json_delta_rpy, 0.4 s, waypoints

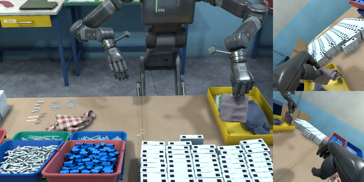R 464 -245 163, 29 25 -93, 91 23 34, 44, tips 15 17 124, 21 77 125, 4 76 125, -13 77 122, -27 79 109. L 697 192 182, 15 0 -99, -99 0 -15, 0, tips 14 -37 126, 17 -51 126, 6 -45 63, -10 -43 56, -22 -42 51. Base. Camera 1618 -215 808, -85 2 -53, 3 100 -1

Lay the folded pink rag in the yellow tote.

{"right": {"position": {"x": 0.1, "y": 0.1, "z": -0.1}, "rotation": {"roll": 0.1, "pitch": -0.1, "yaw": 0.0}, "grip": 0.45, "thumb": {"thumb_x": 0.1, "thumb_y": 0.2, "thumb_z": 0.0}, "index": {"index_x": 0.0, "index_y": 0.1, "index_z": 0.0}, "middle": {"middle_x": 0.0, "middle_y": 0.2, "middle_z": -0.1}, "little": {"little_x": 0.3, "little_y": 0.1, "little_z": -0.1}}, "left": {"position": {"x": 28.0, "y": 24.9, "z": -10.8}, "rotation": {"roll": 0.5, "pitch": 0.2, "yaw": -0.2}, "thumb": {"thumb_x": 2.9, "thumb_y": -21.9, "thumb_z": -7.3}, "index": {"index_x": 3.1, "index_y": 16.8, "index_z": -6.7}, "middle": {"middle_x": 0.0, "middle_y": 0.8, "middle_z": 0.1}, "ring": {"ring_x": -0.1, "ring_y": -0.3, "ring_z": -0.2}, "little": {"little_x": 1.0, "little_y": 1.7, "little_z": 1.6}}, "base": {"forward": -0.8, "left": -0.1, "turn_left": 0.0}}
